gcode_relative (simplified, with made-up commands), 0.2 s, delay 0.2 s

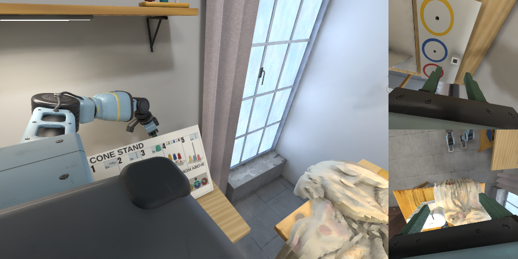R 402 -159 498, 0 0 -100, 0 100 0, 110. L 346 720 122, 24 -3 -97, 12 99 0, 50. Base. Head 53 34. Camera 99 71 636, 50 66 -57, 80 -61 0

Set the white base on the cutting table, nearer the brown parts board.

T2 G91 G1 X5.6 Y1.3 Z-22.7
